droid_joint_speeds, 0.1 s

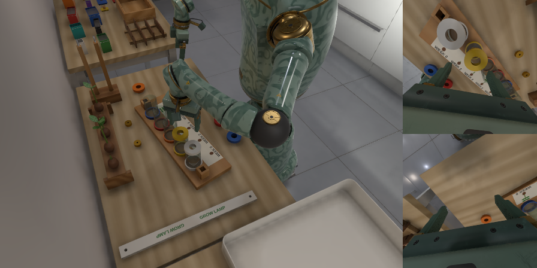R joints 104 42 -105 129 104 -92 112, 402 -143 141, 14 2 -99, -8 100 1, 110. L joints 77 67 -72 122 120 -110 -28, 413 293 146, -2 -5 -100, 89 -45 0, 80. Torso joints 279. Base. Camera 422 918 821, -7 -65 -76, -99 12 -1

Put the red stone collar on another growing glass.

[0.00, 0.00, 0.00, 0.00, 0.00, 0.00, 0.00, 0.00, -0.46, 0.16, 0.05, 0.27, 0.00, 0.67, -0.27, 0.27, 0.000, 0.000, 0.000, 0.00]
